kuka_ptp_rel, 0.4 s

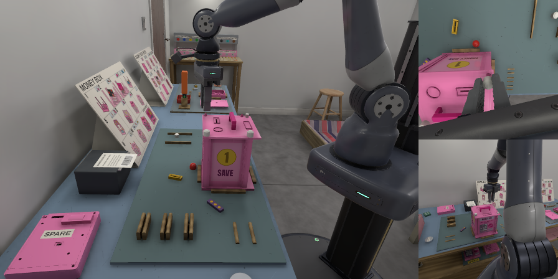R joints 41 32 80 0 68 -25, 413 -306 207, 0 0 -100, -27 -96 0, 16. Torso joints 506. Base. Camera 797 305 443, -49 -75 -44, -84 53 4

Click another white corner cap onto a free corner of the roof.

PTP_REL {A1 0.06, A2 0.11, A3 0.13, A4 0.00, A5 -0.24, A6 -0.06}
GRIP(8.8)
